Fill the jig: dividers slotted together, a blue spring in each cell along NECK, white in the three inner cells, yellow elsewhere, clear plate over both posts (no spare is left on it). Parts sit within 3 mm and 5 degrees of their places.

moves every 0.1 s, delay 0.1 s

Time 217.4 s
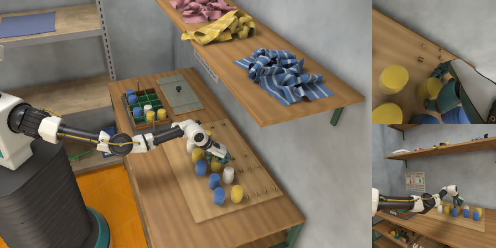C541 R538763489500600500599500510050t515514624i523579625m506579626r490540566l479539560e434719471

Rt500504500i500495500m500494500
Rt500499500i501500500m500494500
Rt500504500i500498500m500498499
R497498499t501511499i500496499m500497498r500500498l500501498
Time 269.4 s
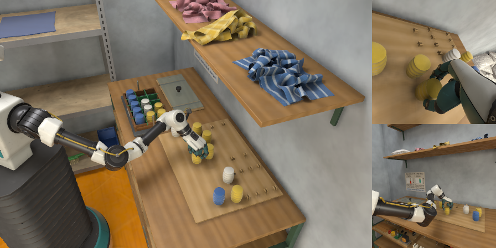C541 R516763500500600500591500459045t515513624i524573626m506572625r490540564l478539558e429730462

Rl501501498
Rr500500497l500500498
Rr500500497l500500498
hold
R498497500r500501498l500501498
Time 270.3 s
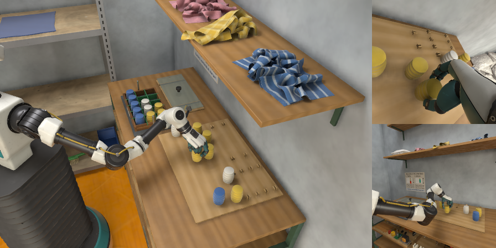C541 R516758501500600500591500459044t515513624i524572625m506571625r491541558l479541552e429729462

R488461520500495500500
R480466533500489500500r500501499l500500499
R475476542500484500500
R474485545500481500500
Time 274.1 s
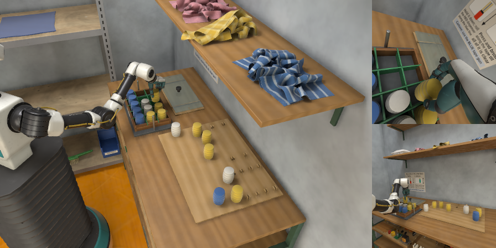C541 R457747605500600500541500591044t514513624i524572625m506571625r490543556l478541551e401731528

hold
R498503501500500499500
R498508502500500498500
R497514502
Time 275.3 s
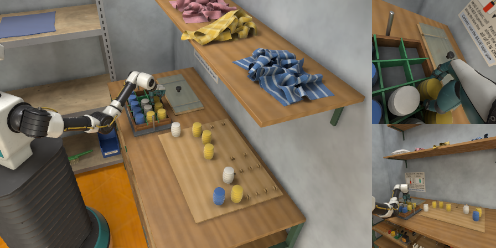C541 R457761605501600500541500591044t514513624i524572625m506571625r490543556l478541551e398737525

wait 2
Rt501508499i499495499m500496499
Rt501500500i500499500m500499500
Rt500498500i500502500m500502500
Rt500496500i500505500m500505500
Rt500491500i500514500m500514500r500499502l500499501
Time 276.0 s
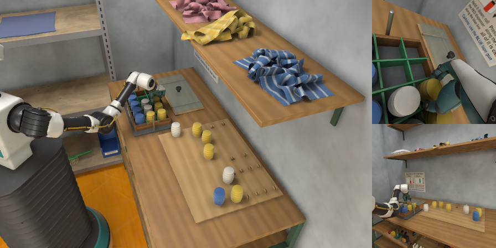C541 R457762606501600500541499591047t515511624i524573626m506572625r490543556l478541551e398737525

Rt500485500i500519500m500520500r500498506l501497503
Rt500492500i500515500m500515500r500499504l501498505
R498497499t501498500i500507500r500497504
Rr500499505
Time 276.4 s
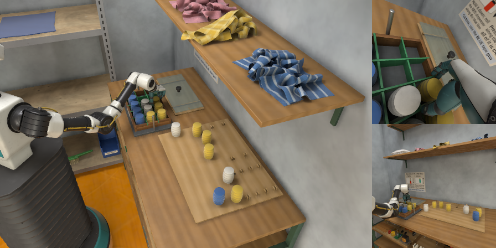C541 R457762606501600500541500591078t514498624i524591626m506591625r490541560l479539554e398737525

Rl500501503
R499494498t500501500
R500486497r500500502l500500503
R504479491
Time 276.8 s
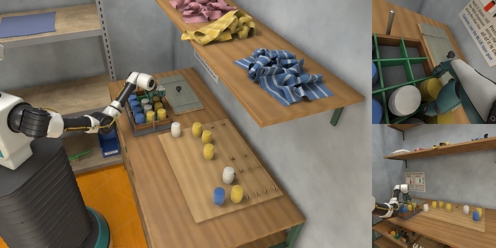C541 R457762605501600500541500591077t515501624i524593626m506592625r490540565l479540557e398738525

R508477483r500500501
R513480472
R518484462
R522488455
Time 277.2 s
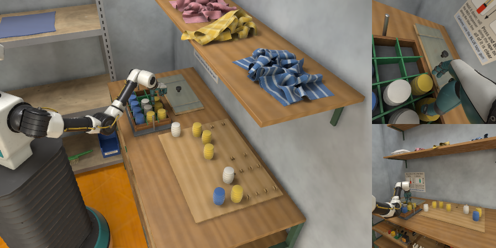C541 R460755601502600500542499591077t515501624i524593626m506592625r490540566l478539559e402737522

R524493452500500501500
R524495451
R524496451
R524497452
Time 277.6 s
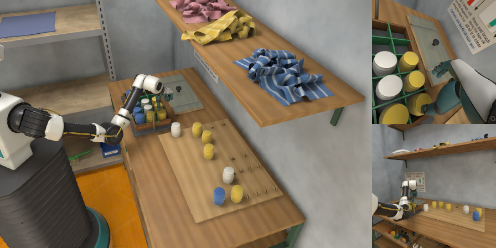C541 R471752581501600500542499591077t515501624i524593626m506592625r490540566l478539559e413740506

R524497452
R522497455
R519497460
R516497468500500501500
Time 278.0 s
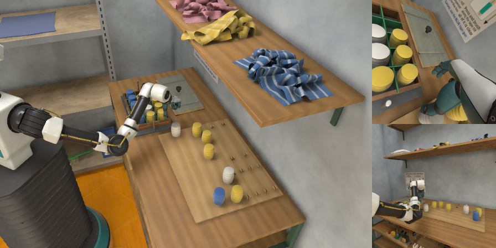C541 R481751562501600500541500591077t515501624i524593626m506592625r490540566l478539559e423737486

R512497474
R509497480
R507498484
R505498489
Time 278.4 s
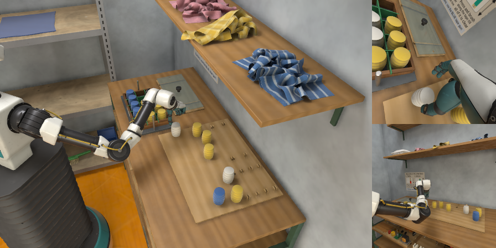C541 R487751552500600500541500591077t515501624i524593626m506592625r490540566l478539559e428732474

R501498494
hold
hold
hold
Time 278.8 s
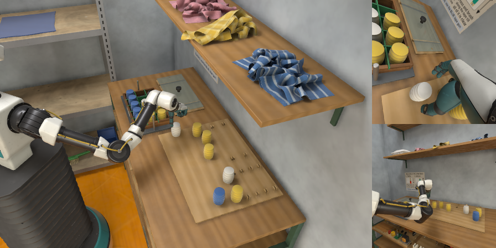C541 R488751549500600500541500591077t515501624i524593626m506592625r490540566l478539559e429730471

R499509500t500505500i500497500m500495501
R500520500
R499525500i500497500m500495500
R499521501t500504500i500497500m500495500
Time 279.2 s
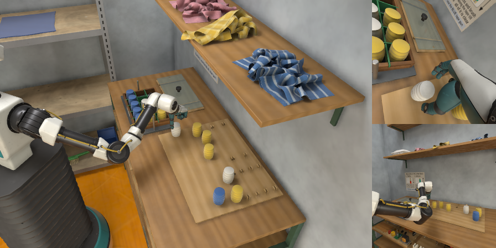C541 R489756549500600500542500591069t515505624i524590626m506588626r490540566l478539559e428732471

R499515500t500504500i500497500m500495500
R499511499t500504500i500497500m500495500
R498505499t500504500i500497500m500495500
Rt500504500i500497500m500495500
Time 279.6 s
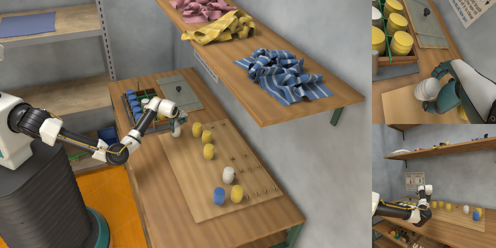C541 R489763549500600500541500591061t515509624i524587626m506582626r490540566l478539559e427734470

Rt500504500i500496500m500495500
Rt500504500i500496500m500495500
Rt500504500i500496500m500494500
Rt500504500i500496500m500494500
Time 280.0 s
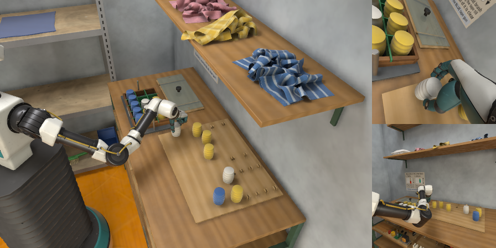C541 R489763549500600500541500591051t515513624i524582626m506576626r490540566l478539559e426735470

Rt500499500i500495500m500499500
Ri500495500
Ri500495500
Ri500494500
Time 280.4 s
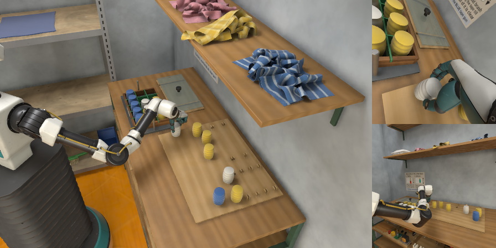C541 R489763549500600500541500591049t515512625i524577626m506575626r490540566l478539559e426735470

Ri500494500
Rt500504499i500498499m500497499
Rt500511499i499497499m500495499r500501498l501500499
Rt501517498i499495498m500493498r500500497l501500497
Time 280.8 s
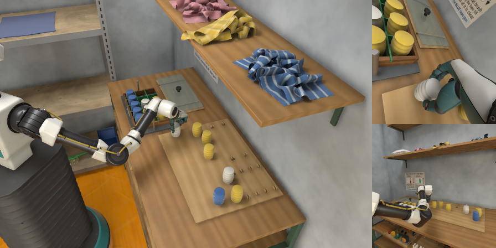C541 R489763549500600500541500591048t515511624i524573626m506574626r490540566l478539559e426735470

Ri499493499
Rt501516498i499491499m500492498r500500497
Rt501515498r500500497l500500498
Rl500500498
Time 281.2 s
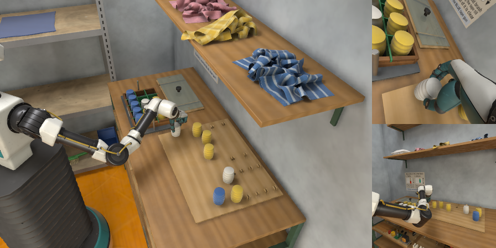C541 R489763549500600500541500591044t515514624i524574626m506573625r490540562l479539556e426735470

Rr500500497l500501498
hold
R499497500r500501497l500501498
R499489500
R498479500
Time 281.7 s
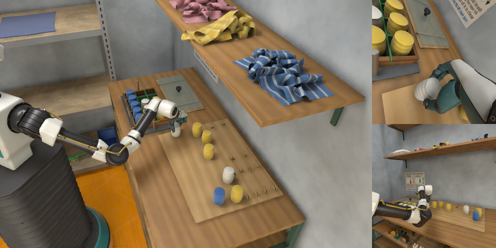C541 R489763549500600500541500591044t515514624i524574626m506572625r491540559l479540554e426735470

R498466500r499501498l500501498
R496460502
R488456514
R478460527r500502499
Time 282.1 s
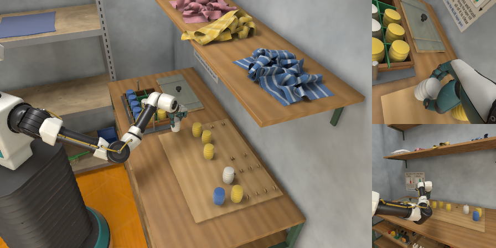C541 R488752550500600500542500591044t515514624i524574626m506572625r490541557l478541551e428731472

R469470538
R464481544
R462489547
R462493548
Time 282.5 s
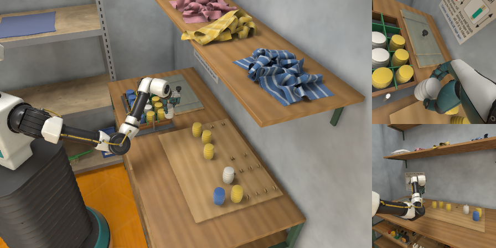C541 R478740563500600500542500591044t515514624i524574626m506572625r490543556l478542551e425734489

R461494547
R461495547
R462494547
R462495547
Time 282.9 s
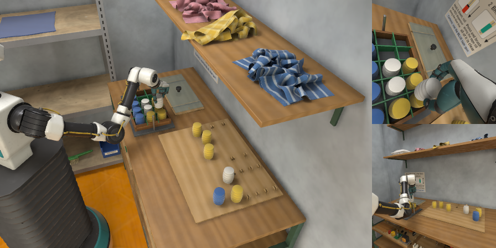C541 R463738582500600500542500591044t515514624i524574626m506572625r490543556l478542551e412737511

R462495548
R462497547
R465502543
R469508537
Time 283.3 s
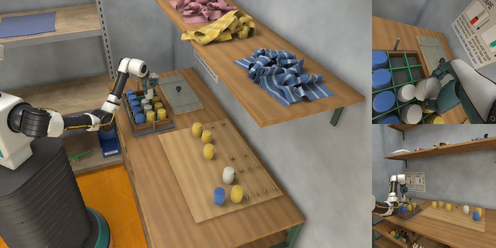C541 R448737601500600500542500591044t515514624i524574626m506572625r490543556l478542551e398734528

R478513527
R485517517
R491517509
R495515504
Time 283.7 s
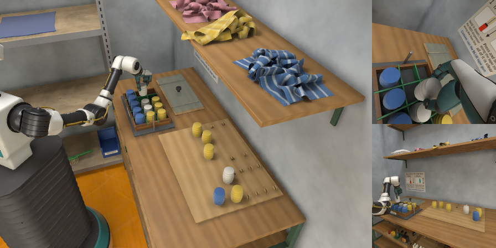C541 R438743613500600500541500591044t515514624i524574626m506572625r490543556l478542551e389733535

R497508501
hold
hold
hold
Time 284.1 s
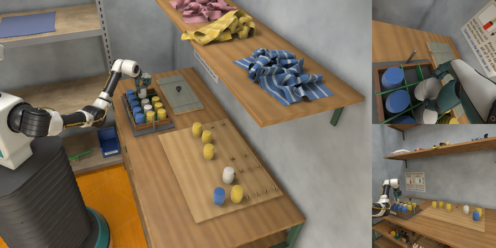C541 R437747614500600500542500591044t515514624i524574626m506572625r490543556l478542551e387735534

hold
R499503499
R500508499501500499500
R500514499
R499517499
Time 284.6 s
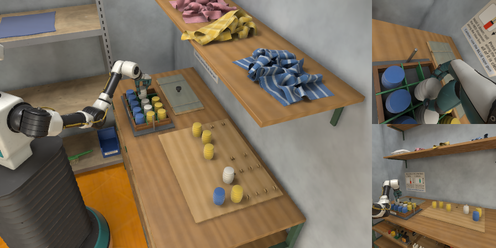C541 R437750614500600501541499591044t515514624i524574626m506572625r490543556l478542551e387736534

R498519499
R498519500
R499516500
R499512500500500500500
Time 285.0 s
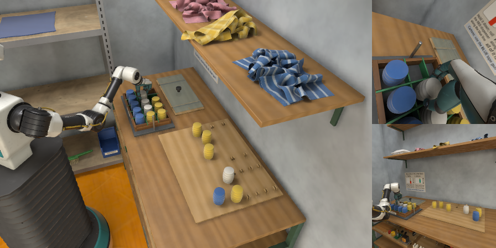C541 R437758614501600501541499591044t515514624i524574626m506572625r490543556l478542551e386740531

R499509499
R499505499
R499501499
R498499499
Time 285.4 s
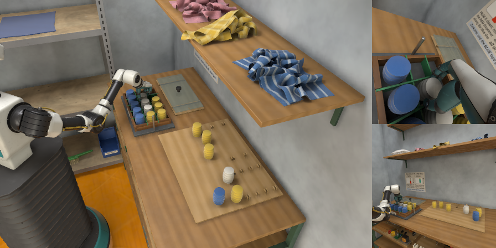C541 R437761614500600501541499591044t515514624i524574626m506572625r490543556l478542551e385741530

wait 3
Rt501512499i499494499m500495499
Rt500504500i500498500m500498500
Rt500499500i500501500m500501500
Rt500497500i500503500m500503500
Rt500495500i500505500m500505500
Rt500484499i500520499m500521499r500498504l500498504
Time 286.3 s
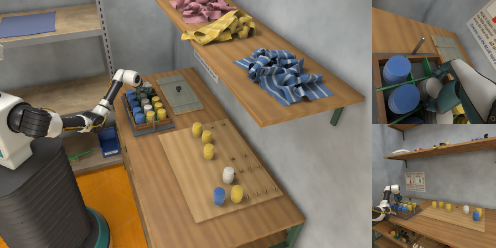C541 R437762614500600501541499591048t515512624i524575626m506574626r490543556l478542551e385741530

R499498500t500488500i500516500m500518500r500499504l500499503
Rt500494500m500512500r500498507l501498506
hold
Rr500500504l500500503
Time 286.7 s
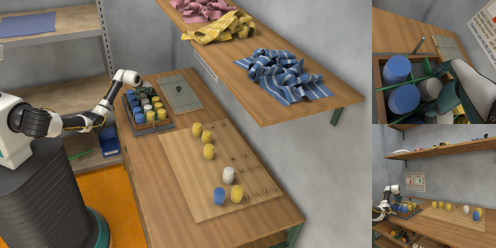C541 R437762614500600501541499591078t515500624i524593626m506593626r490541561l479540556e385741530

R499496499r500500502l500500502
R500489498r500500502l500500502
R502481496
R507474490r500500502
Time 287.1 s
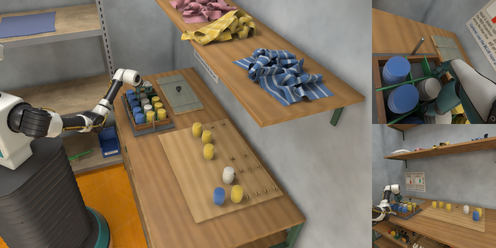C541 R438760613500600501541499591077t515501624i524593626m506592626r490541565l478539559e386741530

R514473482
R523477470500502500500
R531483461500503500500
R535491456500505500500r500499500
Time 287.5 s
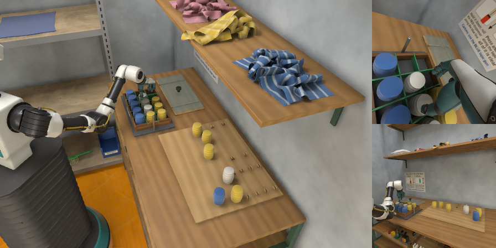C541 R445751605501600501543499590077t515501624i524593626m506592626r490541566l479539559e391740528

R536495455500506500500
R537498455499507500500
R537498456500507500500
R536499455500508501500
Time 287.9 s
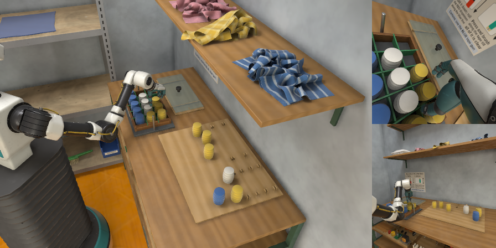C541 R459749590501600501549499587077t515501624i524593626m506592626r490540566l479539559e404742516

R536499454500508501500
R537498455500508500500
R537498455500507500500
R536499455500507500500
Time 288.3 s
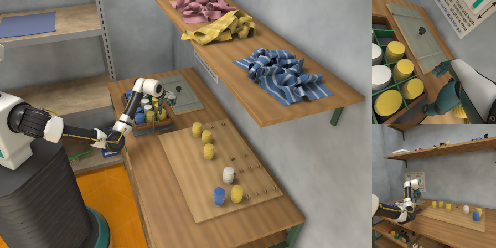C541 R476750570500600501559500581077t515501624i524593626m506592626r490540566l479539559e416741499

R536499456500507500500
R536499455500508499500
R537498455500508499500
R536498455500508500500
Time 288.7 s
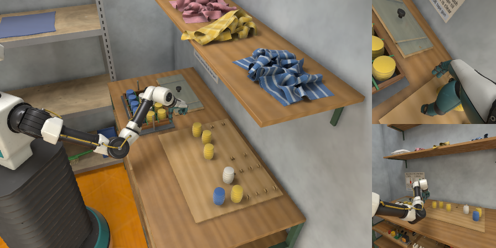C541 R491750553500600500567500574077t515501624i524593626m506592626r490540566l479539559e425736483

R537498454500507500500
R536498455500507500500
R536498455500507500500
R536499455499508500500
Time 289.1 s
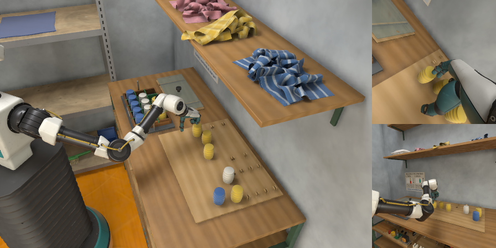C541 R507750535500600501574500567077t515501624i524593626m506592626r490540566l479539559e430728470

R536499455499508499500
R533498459500506499500
R529498464500504499500
R522498471500503500500
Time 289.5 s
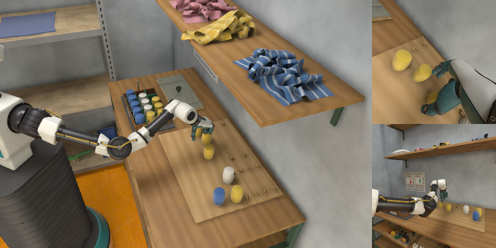C541 R520750520500600500580500560077t515501624i524593626m506592626r490540566l479539559e433721467

R517498477
R512498482
R508498487
R503498492
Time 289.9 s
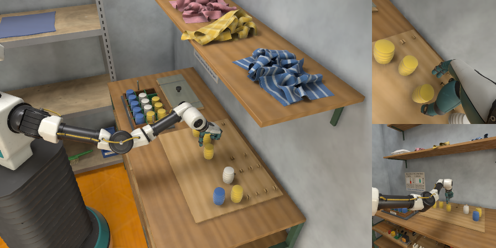C541 R530751510499600500581500558077t515501624i524593626m506592626r490540566l479539559e435716472

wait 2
R497498499
hold
R497504499t500505500i500497500m500495500
R498514499
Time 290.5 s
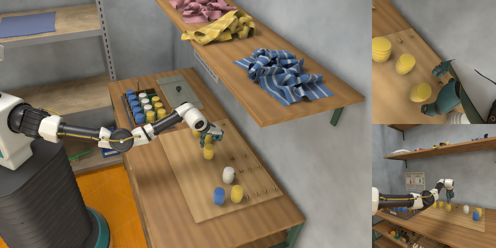C541 R531751509500600500581500558077t515501624i524593626m506592626r490540566l479539559e435715474

R498522500t500505500
R498522500t500505500i500497500m500495500
R497518500t500505500i500497500m500495500
R497513499i500497500m500495500
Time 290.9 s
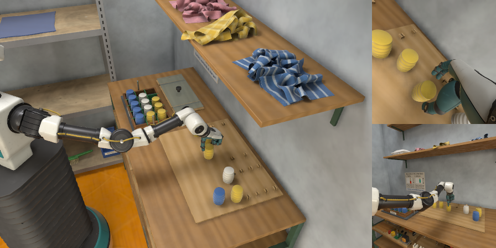C541 R531758509500600500581500558067t515507624i524590626m506587626r490540566l479539559e434717475

R497508499t500504500i500497500m500495500
Rt500504500i500497500m500495500
Rt500504500i500497500m500494500
Rt500504500i500497500m500494500
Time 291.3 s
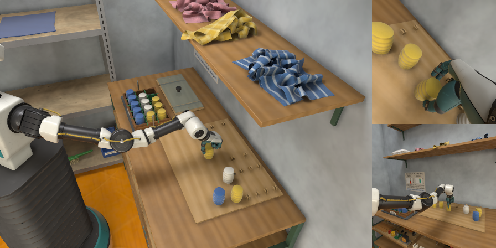C541 R531763509500600500581500558058t515511624i524586626m506581626r490540566l479539559e434718476

Rt500504500i500496500m500494500
Rt500504500i500496500m500494500
Rt500499500i500496500m500499500
Ri500495500
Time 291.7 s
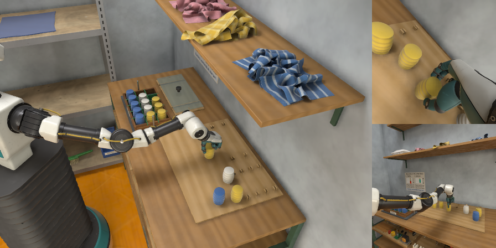C541 R531763509500600500581500558049t515515624i524582626m506575626r490540566l479539559e434718476

Ri500495500
Ri500495500
Ri500494500
Rt500505500i500498500m500497499
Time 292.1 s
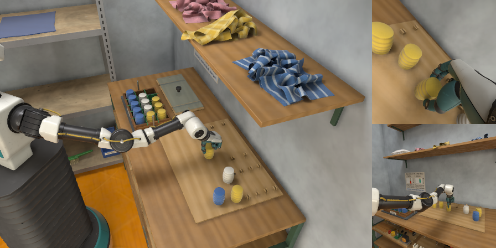C541 R531763509500600500581500558048t515513624i524576626m506575626r490540566l479539559e434718476

Rt501511499i500496499m500494498r500501498l500500498
Rt501517498i499494499m500492498r500500497l501500497
Ri499493498
R495497499t501516497i499491498m500492498r500500497l501501497
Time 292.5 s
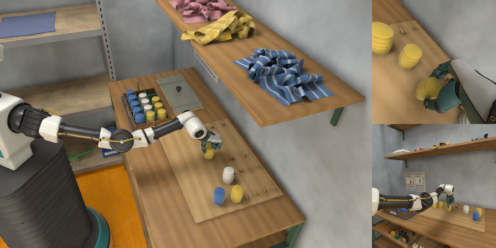C541 R531763509500600500581500558045t515515624i524575626m506573625r490540564l479539557e434718476

R494497499t501516498r500500497
Rr500500497l500500498
Rr500500497l500500498
hold
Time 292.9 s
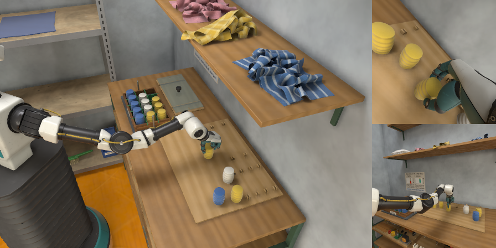C541 R531763509500600500581500558044t515515624i524575625m506572625r490540561l479540555e434719474

Ri499492499r500501497l500501498
R497496500
R497489499
R496480499r499501498l500501499
R496469500
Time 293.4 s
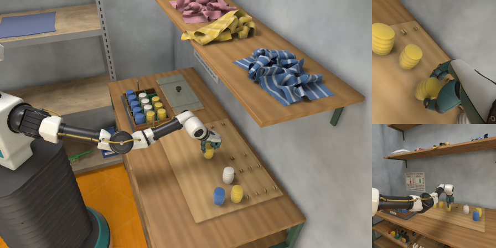C541 R531762509500600500581500558044t515515624i524575625m506572625r490541558l479541552e434719474

R493464503
R486461514500499500500r500502499l500500499
R478463527500498500500
R470473538500496500500
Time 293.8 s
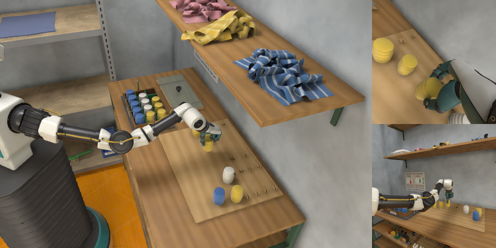C541 R529749511500600500581500559044t515515624i524575625m506572625r490542556l478542551e435716472

R467483544500495500500
R465491547500493500500
R466494547500493500500
R466495547500493500500
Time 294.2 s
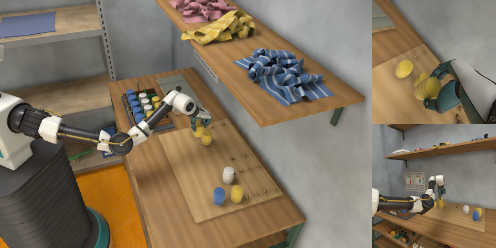C541 R517742528501600500577500564044t515515624i524575625m506572625r490543556l478542551e433721474

R466495547501492501500
R465495547501492501500
R466495546500492500500
R466495546500493500500
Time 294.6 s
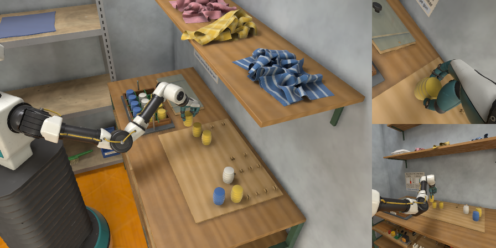C541 R503741547500600500570500571044t515515624i524575625m506572625r490543556l478542551e430726484

R466495547500493500500
R466495547500492500500
R466495547500492500500
R466495546500493500500
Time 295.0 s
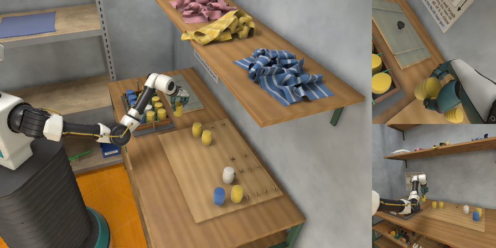C541 R490739565500600500562500578044t515515624i524575625m506572625r490543556l478542551e423730500

R466495546500493500500
R466495547500492500500
R466495547500492500500
R466495547500493500500
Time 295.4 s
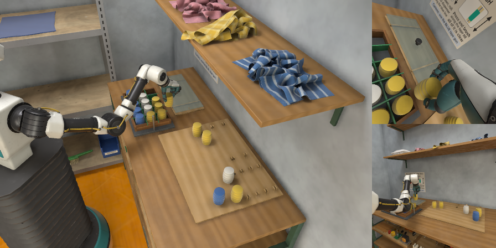C541 R476738584500600500554500584044t515515624i524575625m506572625r490543556l478542551e414729516

R466495547501493499500
R466496547501493499500
R467499545500494500500
R470503540500496500500
